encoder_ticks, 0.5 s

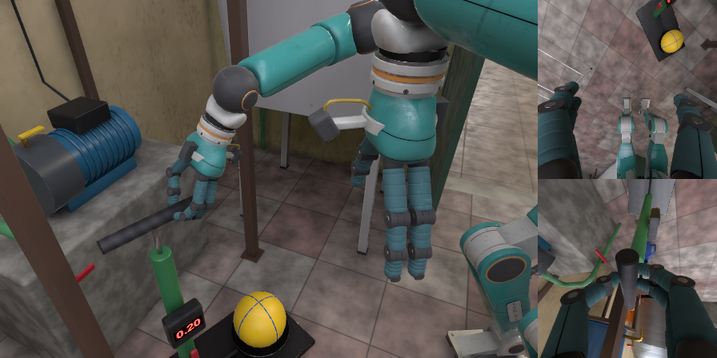R joints 103 36 -64 52 58 -55 -85, 784 -108 600, 50 10 -86, -56 79 -23, 18, tips 0 -17 144, 12 19 146, -12 18 146. L joints 113 59 -64 105 -89 96 -19, 521 116 746, 0 0 -100, 0 -100 0, 126, tips 0 75 145, 12 -74 147, -12 -74 147. Torso joints 248. Camera 668 408 1009, -7 -82 -57, -99 10 -2
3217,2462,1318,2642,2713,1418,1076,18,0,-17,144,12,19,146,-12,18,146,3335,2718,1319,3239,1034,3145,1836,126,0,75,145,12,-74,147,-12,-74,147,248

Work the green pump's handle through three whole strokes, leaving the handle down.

3323,2536,1342,2742,2773,1276,1088,3,0,11,129,12,-4,136,-12,-4,136,3334,2719,1319,3241,1033,3144,1837,126,0,75,145,12,-74,147,-12,-74,147,248
